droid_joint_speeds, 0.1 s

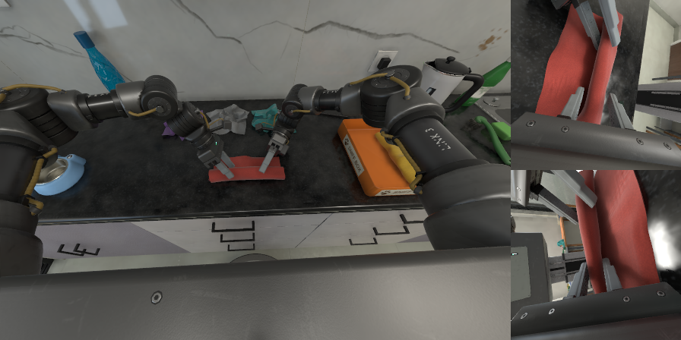R joints 89 12 -118 69 -51 73 86, 451 -47 32, -75 51 -43, 50 0 -87, 26. L joints 87 29 -93 105 -60 18 83, 450 64 39, -26 -49 -83, -95 0 30, 44. Torso joints 688. Base. Head -3 56. Camera 121 -4 521, 56 -3 -83, -5 -100 0

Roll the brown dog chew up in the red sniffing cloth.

[0.01, 0.00, 0.00, 0.01, 0.00, 0.00, 0.00, 0.80, 0.12, 0.10, -0.17, 0.48, 0.24, -0.67, 0.07, 0.60, -0.006, 0.000, 0.000, 0.00, 0.00, 0.00]
